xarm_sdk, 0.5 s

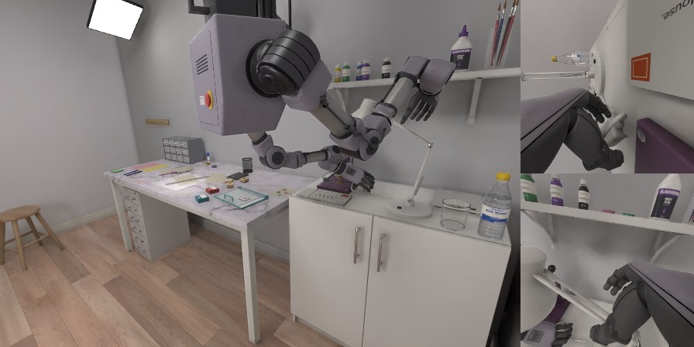R 663 -62 1175, -1 51 -86, 93 31 18, 62, tips 15 8 124, 24 85 125, 5 85 125, -14 85 122, -36 86 109. L 677 139 835, 77 8 -64, -10 100 0, 57, tips 15 -10 124, 24 -83 126, 5 -83 126, -14 -83 122, -36 -83 110. Base. Camera -261 -704 1270, 40 87 -28, 90 -43 -5
right.set_servo_cartesian([663.1, -61.7, 1175.5, 168.4, -28.6, 113.9])
right.set_gripper_position(550)
right.move_thumb(15.2, 8.0, 124.4)
right.move_index(24.0, 85.2, 125.1)
right.move_middle(5.0, 85.1, 125.0)
right.move_ring(-14.2, 85.4, 121.9)
right.move_little(-36.2, 86.0, 109.3)
left.set_servo_cartesian([677.4, 138.9, 835.5, 179.7, 50.5, -174.6])
left.set_gripper_position(508)
left.move_thumb(15.1, -10.4, 124.3)
left.move_index(23.7, -82.7, 125.7)
left.move_middle(5.0, -82.8, 125.7)
left.move_ring(-14.0, -83.4, 121.6)
left.move_little(-35.7, -83.4, 109.6)
base.move(0.0, 0.0, 0.0)

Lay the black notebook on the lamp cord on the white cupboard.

right.set_servo_cartesian([652.0, -64.3, 1186.5, 166.4, -27.4, 115.7])
right.move_thumb(15.5, 8.4, 124.4)
right.move_index(24.1, 84.8, 125.1)
right.move_middle(5.0, 84.7, 125.1)
right.move_little(-36.5, 86.4, 109.3)
left.set_servo_cartesian([654.4, 137.0, 856.9, 179.7, 50.5, -174.6])
left.set_gripper_position(509)
left.move_thumb(15.2, -10.0, 124.3)
left.move_index(24.3, -82.6, 125.7)
left.move_middle(5.0, -82.5, 125.7)
left.move_ring(-13.8, -83.5, 121.4)
left.move_little(-35.8, -83.5, 109.6)
base.move(-0.2, 0.2, 0.0)
